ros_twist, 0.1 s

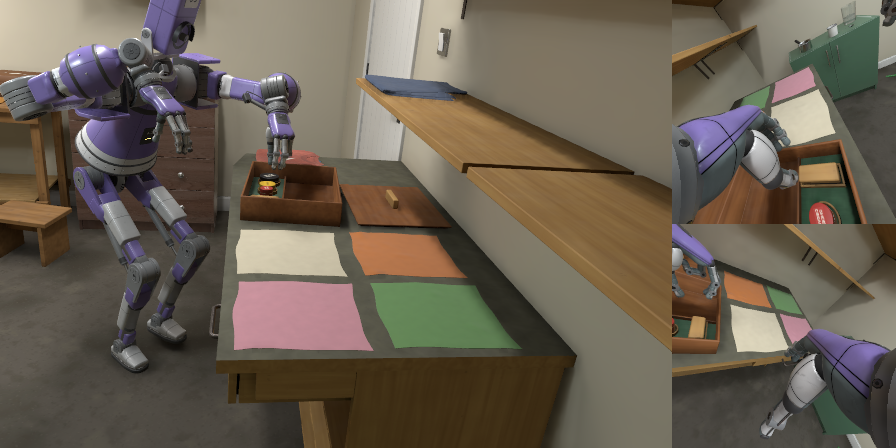R 515 -293 223, 0 0 -100, 100 0 0, 96, tips 15 -12 123, 21 106 124, 4 106 125, -13 107 122. L 631 -35 154, 1 -11 -99, -87 50 -7, 39, tips 15 -20 124, 24 -74 126, 6 -73 125, -10 -40 66. Base. Camera 1576 -1160 585, -50 78 -38, 82 57 9

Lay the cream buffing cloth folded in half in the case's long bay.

right_twist: {linear: {x: 0.000, y: 0.000, z: 0.000}, angular: {x: 0.00, y: 0.00, z: 0.00}}
right_gripper: {position: 0.096}
right_thumb: {thumb_x: 0.000, thumb_y: 0.000, thumb_z: 0.000}
right_index: {index_x: 0.000, index_y: 0.000, index_z: 0.000}
right_middle: {middle_x: 0.000, middle_y: 0.000, middle_z: 0.000}
right_ring: {ring_x: 0.000, ring_y: 0.000, ring_z: 0.000}
left_twist: {linear: {x: 0.000, y: 0.000, z: 0.000}, angular: {x: 0.00, y: 0.00, z: 0.00}}
left_gripper: {position: 0.039}
left_thumb: {thumb_x: 0.000, thumb_y: 0.000, thumb_z: 0.000}
left_index: {index_x: 0.000, index_y: 0.000, index_z: 0.000}
left_middle: {middle_x: 0.000, middle_y: 0.000, middle_z: 0.000}
left_ring: {ring_x: 0.000, ring_y: 0.000, ring_z: 0.000}
cmd_vel: {linear: {x: 0.043, y: -0.125}, angular: {z: 0.19}}
